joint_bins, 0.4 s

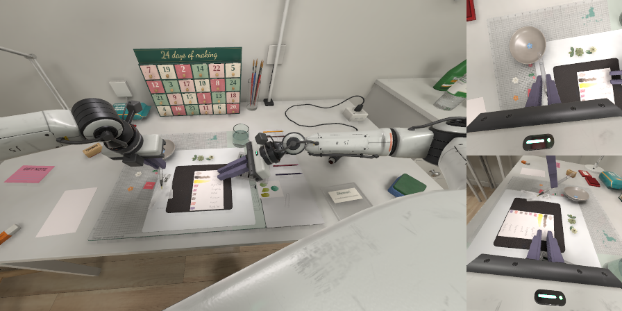R joints 60 66 -87 113 -71 24 -50, 446 -112 26, 30 77 -56, 93 -36 0, 14. L joints 98 29 -105 100 -102 66 -124, 533 77 69, 32 -11 -94, -32 -95 0, 12. Torso joints 266. Base. Head -22 49. Camera 142 -30 482, 61 -25 -75, -38 -92 0

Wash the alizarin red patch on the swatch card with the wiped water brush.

128 128 128 128 128 128 128 28 128 114 130 130 125 133 144 18 128 128 128 128 128 128
